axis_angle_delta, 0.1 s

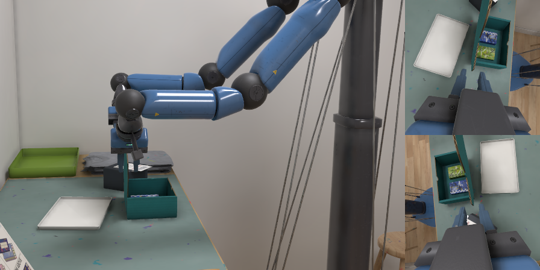R 634 -159 178, -1 56 -83, 100 1 0, 30. L 631 183 177, 1 -56 -83, -100 -1 0, 30. Base. Camera 684 1647 527, -17 -97 -18, -99 17 2

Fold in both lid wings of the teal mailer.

right position: 0.1 0.4 -0.5; rotation: -0.16 0.39 -0.91 0.1
left position: 0.1 -0.3 -0.4; rotation: 0.38 0.59 0.71 0.1
base: 0.0 0.0 0.0
